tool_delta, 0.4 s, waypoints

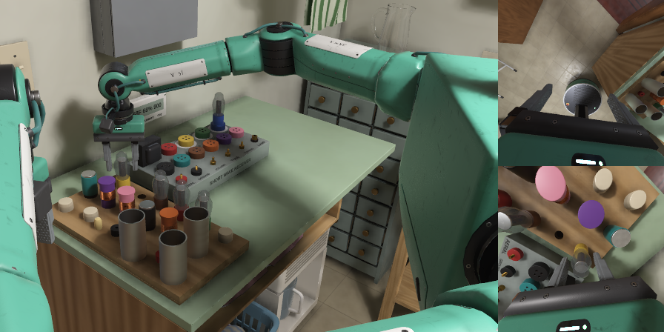R -266 588 1029, 0 100 0, -99 0 -15, 49. L -250 407 460, 0 100 0, 14 0 99, 110. Base. Camera 1572, 3 49 87, 100 -6 0

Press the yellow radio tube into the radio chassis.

R501500504499500499500 L500500500500500500500 B500500500
